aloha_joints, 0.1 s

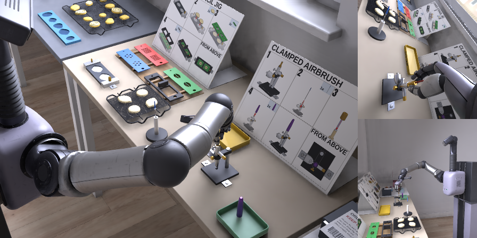R joints 147 59 29 105 -63 -40 -7, 514 -219 137, -1 -1 -100, 84 54 -1, 12, tips 11 27 104, 20 52 105, 5 52 105, -8 37 48. Torso joints 664. Base. Camera -240 -892 972, 53 59 -61, 74 -68 -1
[2.569, 1.023, 0.499, 1.832, -1.095, -0.697, -0.118, 0.15, 0.011, 0.027, 0.104, 0.020, 0.052, 0.105, 0.005, 0.052, 0.105, -0.008, 0.037, 0.048, 0.664, 0.000, 0.000, 0.000]

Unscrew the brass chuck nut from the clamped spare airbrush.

[2.783, 0.630, 0.137, 1.978, -1.291, -0.417, 0.728, 0.18, 0.012, 0.026, 0.104, 0.020, 0.053, 0.105, 0.005, 0.053, 0.105, -0.008, 0.035, 0.051, 0.663, 0.000, 0.000, 0.000]
